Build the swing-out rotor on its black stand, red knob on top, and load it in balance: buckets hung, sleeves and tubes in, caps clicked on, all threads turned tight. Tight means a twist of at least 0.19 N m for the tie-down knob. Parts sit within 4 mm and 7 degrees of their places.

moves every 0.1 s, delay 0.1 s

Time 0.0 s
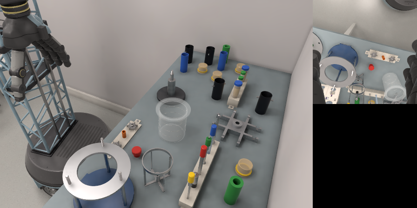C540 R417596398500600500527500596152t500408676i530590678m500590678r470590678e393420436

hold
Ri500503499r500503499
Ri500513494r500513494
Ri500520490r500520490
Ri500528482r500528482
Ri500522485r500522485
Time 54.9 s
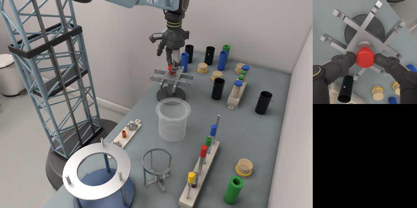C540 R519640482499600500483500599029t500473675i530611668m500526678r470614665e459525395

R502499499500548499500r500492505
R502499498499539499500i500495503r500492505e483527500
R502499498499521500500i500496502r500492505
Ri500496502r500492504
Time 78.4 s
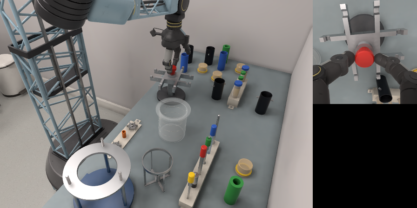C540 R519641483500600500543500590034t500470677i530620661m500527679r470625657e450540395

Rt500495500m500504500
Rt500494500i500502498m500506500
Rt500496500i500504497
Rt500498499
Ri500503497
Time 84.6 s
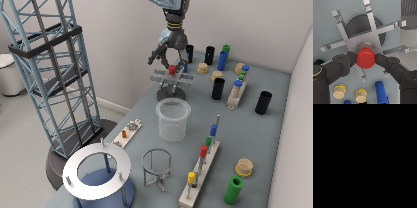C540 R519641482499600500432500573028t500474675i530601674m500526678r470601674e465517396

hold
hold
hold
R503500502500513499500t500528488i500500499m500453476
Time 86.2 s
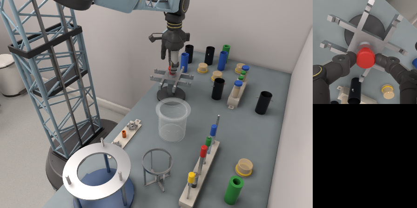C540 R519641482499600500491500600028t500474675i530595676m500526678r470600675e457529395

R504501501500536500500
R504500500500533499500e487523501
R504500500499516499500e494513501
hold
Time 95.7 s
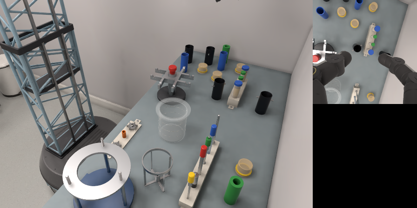C540 R569566487524594523596480479048t500464676i530624657m500535678r470624657e474415476

R493468488490477503500e491484521
R493468488491478503500e491485519
R493468488492480503500e490487518
R492470489492482503500e490488517
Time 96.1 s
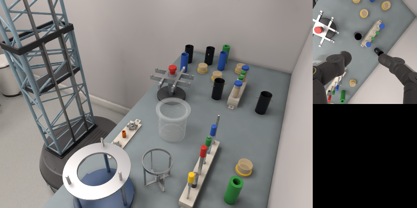C540 R566552482515598516597483515048t500464676i530624657m500535678r470624657e470408484

R492471489493483503500e491489515
R492473490494485504500e492490513
R493475491494486504500e492492512
R494477491494488503500e493493511
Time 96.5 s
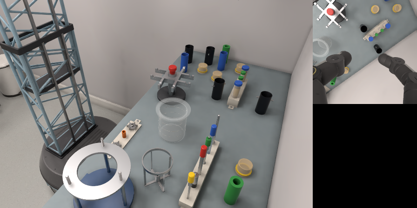C540 R562540477507599509591489540048t500464676i530624657m500535678r470624657e465403490

R494479493495489503500e493493509
R494481494496491503500e494494508
R494484494497493502500e495495507
R496487495498494502500e496496506
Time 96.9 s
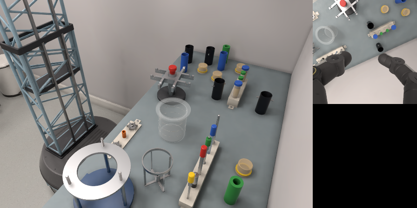C540 R560531474502600503583496555048t500464676i530624657m500535678r470624657e462400494

R496490496498495502500
R498493497
R499496498499499501500
hold
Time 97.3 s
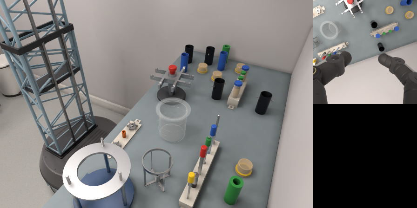C540 R558527472500600500579500561048t500464676i530624657m500535678r470624657e460399496

hold
hold
R500501500
R500504500e500504500
R500508500e499508500
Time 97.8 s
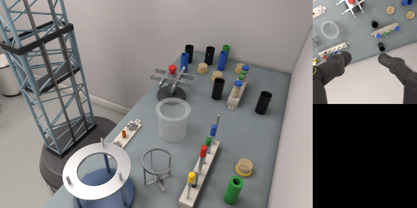C540 R558526472500600500579500561048t500464676i530624657m500535678r470624657e461399496

R500512500e499513501
R500516500e499516501
R500520500e500520500
R499524500e500522499
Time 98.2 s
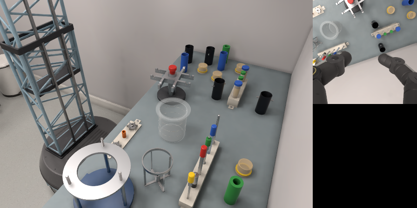C540 R558531472500600500579500561048t500464676i530624657m500535678r470624657e461404496

R500527500e501523499
R500525500e501522500
R500522500e500521500
R499520500e499521500
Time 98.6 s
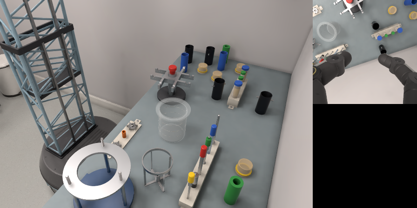C540 R558542472500600500579500561048t500464676i530624657m500535678r470624657e461413496

R499522500e500522500
R500521500e500522500
R500522500e500522500
R500522500e500522500
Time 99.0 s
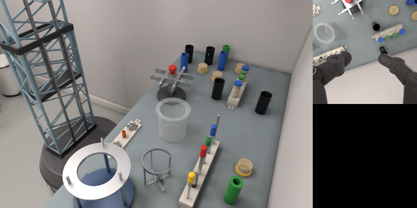C540 R558551472500600500579500561048t500464676i530624657m500535678r470624657e461422495

R500522499e500522500
R500520500e499521500
R500521500e499521500
R499521500e500521501
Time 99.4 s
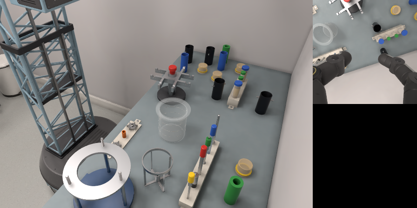C540 R558560472500600500579500561048t500464676i530624657m500535678r470624657e461431495

R500521499e500521501
R500520500e499521500
R500522500e499522500
R499523500e500522500
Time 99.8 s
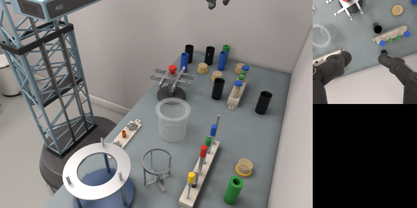C540 R558568472500600500579500561048t500464676i530624657m500535678r470624657e461440496

R500522500e500521500
R500520500e499520500
R500520500e499521500
R500521500e499522500
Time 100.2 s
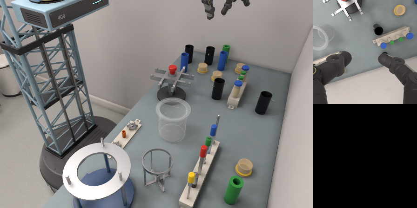C540 R558577472500600500579500561048t500464676i530624657m500535678r470624657e461449496

R500522500e500522500
R500521500e500521500
R500521500e500521500
R500522500e500521500
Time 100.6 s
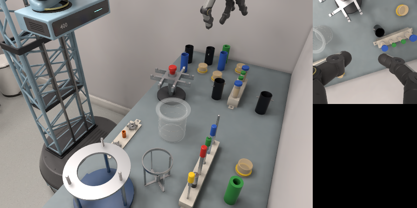C540 R558586472500600500579500561048t500464676i530624657m500535678r470624657e461458496

R500521500e499521500
R499521500e499521500
R499519500e499521501
R500517499e498520501
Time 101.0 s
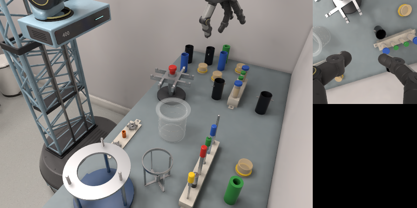C540 R558596472500600500579500561048t500464676i530624657m500535678r470624657e461469496

R500513500e497518501
R500509500e498512500
R500505500e500505500
hold
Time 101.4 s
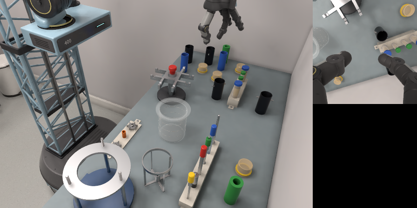C540 R558601472500600500579500561048t500464676i530624657m500535678r470624657e460474496

hold
hold
R511498497t500499500m500501500
R523498493t500495500m500504500
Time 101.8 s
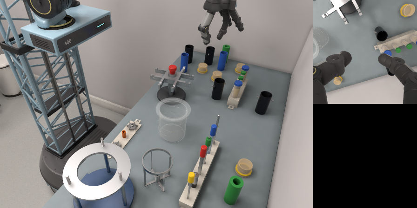C540 R558601472500600500579500561048t500464676i530624657m500535678r470624657e461474496

R537509490t500494500m500506500
R544522488
R546531487
R546534487
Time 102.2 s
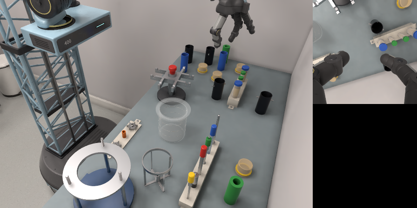C540 R571604468499600500579501561057t500459676i530624657m500539678r470624657e471482493

R545534487
R545535487
R545535487500499498500
R544535488
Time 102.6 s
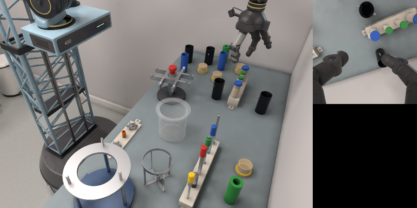C540 R592620462499600500579501561059t500458675i530624657m500540678r470624657e492506487

R542534488
R540535489
R536535490
R532534491
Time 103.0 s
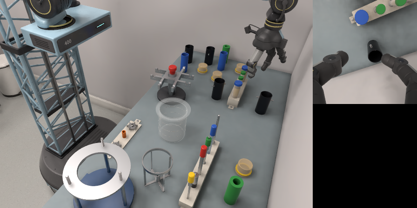C540 R607632458499600500579500562059t500458675i530624657m500540678r470624657e501524484

R527532492
R520530494
R513524497
R506513499
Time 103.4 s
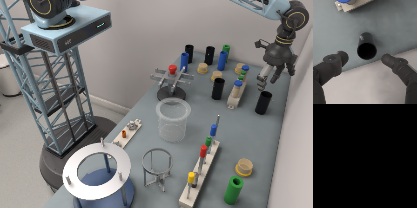C540 R618646455499600500579500562059t500458676i530624657m500540678r470624657e509547482

hold
hold
hold
hold
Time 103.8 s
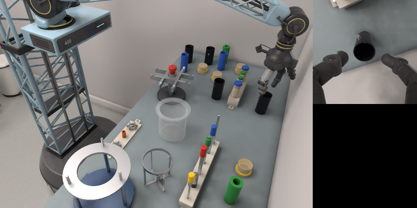C540 R620649455500600500579500562059t500458675i530624657m500540678r470624657e510551482

R500508499
R500516499
R500521499
R500517500t500501500m500499500
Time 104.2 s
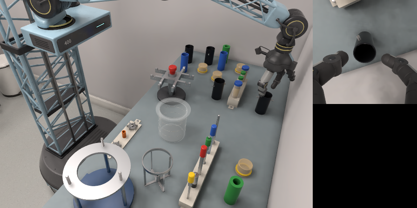C540 R620653454500600500579500562059t500458675i530624657m500540678r470624657e511554482

R500511500t500504500m500495500
R500505500
Rt500504500m500495500
R500499500t500504500m500495500
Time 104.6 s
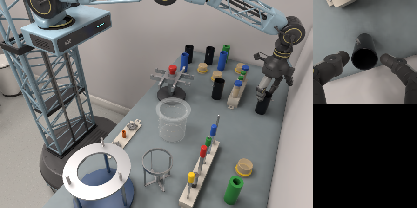C540 R620657454500600500579500562053t500461676i530624657m500537678r470624657e511556482

Rt500504500m500495500
Rt500504500m500495500
Rt500501500m500495500
Rt500503500i500499501m500496499r500499501
Rt500506498i500494505m500490497r500496504
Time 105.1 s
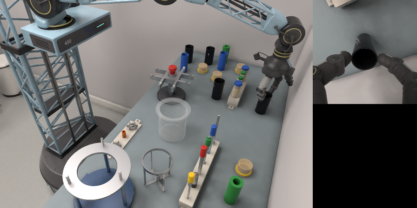C540 R620657454500600500579500562045t500464676i530624657m500532678r470624657e511556482

Rt500510498i500493506m500486496r500493506
R500498500i500492506r500491507
R500486500t500510498i500492506m500486496r500490507
R499470501i500492506r500493505
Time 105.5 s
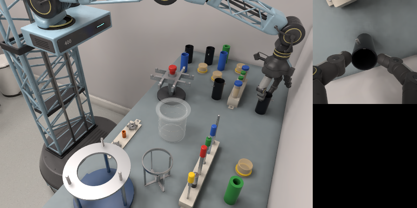C540 R620657454500600500579500562043t500465676i530617663m500531678r470614666e511556482

R494455503i500492505m500485496
R488449505i500492505r500501499
R482450508i500492505
R477456511i500492505
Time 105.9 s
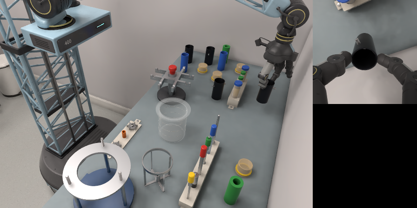C540 R616637456501600500579499562043t500465676i530606670m500531678r470604673e507536483

R471463515i500492505e479443512
R466469517i500492504r500504497
R461474519500499501500
R456479521
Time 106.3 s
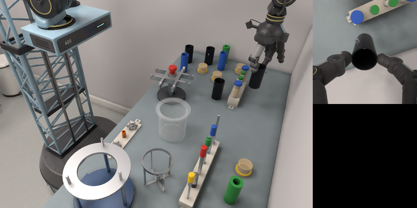C540 R605625462501600500579499562043t500465676i530598675m500531678r470602674e499518487

R453483523i500497501
R450488525
R450492525501499500500
R449496525
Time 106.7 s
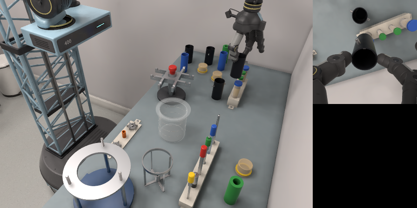C540 R585619472501600500578499563043t500465676i530594676m500531678r470601674e486497492

R449497524
R449499525
R450499525500499501500
R450500525e471476516
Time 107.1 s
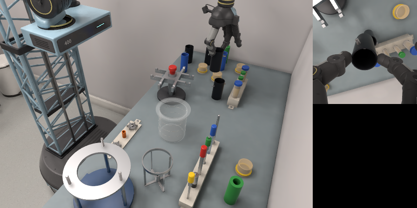C540 R564618482502600500578498563043t500465676i530594676m500531678r470601674e472482496

R450500525
R449502525
R450503524
R451504524500499501500
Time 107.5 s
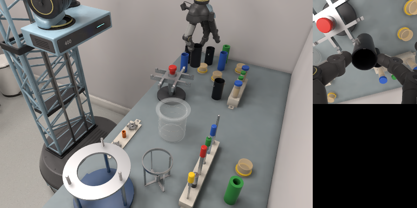C540 R544619493502600500577498564043t500465676i530594676m500531678r470601674e459472502

R456506522
R466509517
R479510510
R491506504
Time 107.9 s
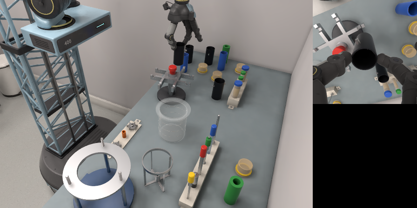C540 R528622501502600500576499564043t500465676i530594676m500531678r470601674e450466506

hold
hold
hold
R504507499501500501500
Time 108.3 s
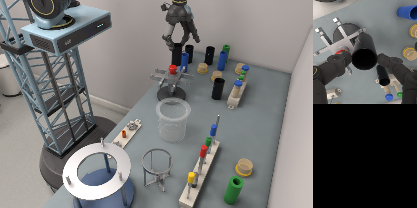C540 R526623502501600500576499564043t500465676i530594676m500531678r470601674e450466507

R506514499
R505520499500500501500
R502522500
R499528500
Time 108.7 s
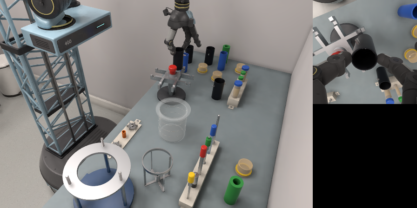C540 R528631501500600501576500564043t500465676i530594676m500531678r470601674e457470505

R499535500
R500533500
R500525500
R500517500
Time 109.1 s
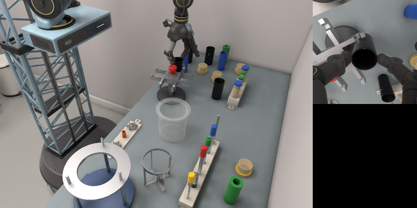C540 R528643501499600501576500564043t500465676i530594676m500531678r470601674e464475505

R499513500
R500507500
hold
hold
